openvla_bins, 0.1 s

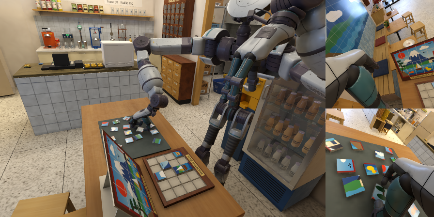R -148 140 1113, -5 88 47, -96 -17 22, 27, tips 24 25 133, 25 91 135, 9 54 92. L 211 -46 452, -5 88 46, 75 -28 60, 119, tips 22 14 152, 30 -130 154, 6 -130 154. Base. Camera 666, 5 -88 -47

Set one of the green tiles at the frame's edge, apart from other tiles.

128 128 128 128 128 128 46 128 126 128 128 128 128 128 128 128 128 128 128 128 128 128 255 128 128 128 128 128 128 128 128 128 128 128 128
